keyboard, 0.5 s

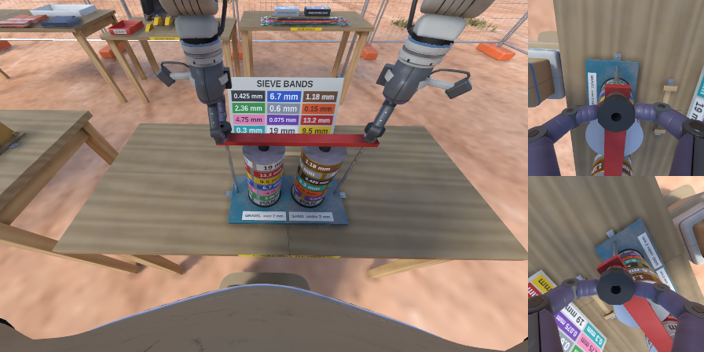R 245 265 317, -1 100 0, -58 -1 -82, 32, tips 0 -24 130, 0 24 130. L -94 266 321, 1 100 -1, -7 1 100, 33, tips 0 25 129, 0 -24 130. Base. Camera 547, 0 80 59, 100 0 0

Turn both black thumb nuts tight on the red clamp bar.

R> d1 e58 x15 L> d1 e56 x14
